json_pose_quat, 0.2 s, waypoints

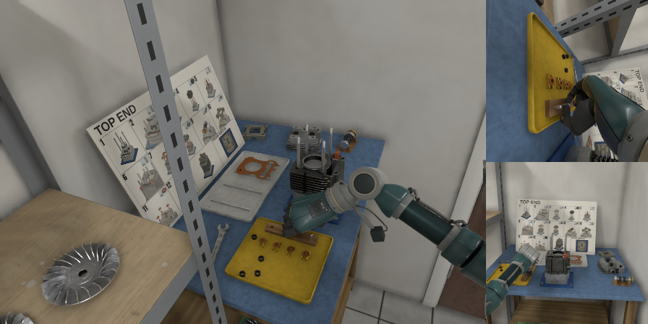R 406 -345 816, 48 -24 -84, 63 77 14, 0, tips 18 36 106, 19 54 108, 7 44 71, -10 40 63, -21 39 57. Base. Camera 206 216 1443, 41 -72 -57, -90 -43 -10
{"arm": {"position": [0.406, -0.345, 0.816], "rotation": [0.279, 0.341, 0.897, -0.027], "gripper": 0.000, "thumb": [0.018, 0.036, 0.106], "index": [0.019, 0.054, 0.108], "middle": [0.007, 0.044, 0.071], "ring": [-0.010, 0.040, 0.063], "little": [-0.021, 0.039, 0.057]}, "base": [0.000, 0.000, 0.000]}

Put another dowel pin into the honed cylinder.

{"arm": {"position": [0.406, -0.345, 0.819], "thumb": [0.018, 0.039, 0.105], "index": [0.019, 0.051, 0.107], "middle": [0.007, 0.044, 0.067], "ring": [-0.010, 0.041, 0.059], "little": [-0.021, 0.040, 0.055]}}
